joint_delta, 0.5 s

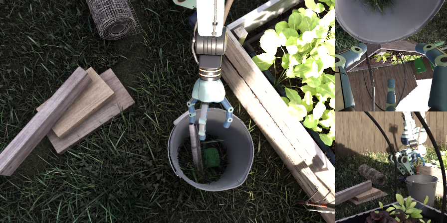R joints -51 74 77 1 -27 -55, 379 603 385, 38 64 -67, -29 77 57, 103, tips 0 -60 147, 52 30 147, -51 30 147. Torso joints 12. Camera 592 717 1222, -16 -24 -96, -85 53 0

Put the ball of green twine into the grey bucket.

R542387709503376496501t500500500i500500500m499501500
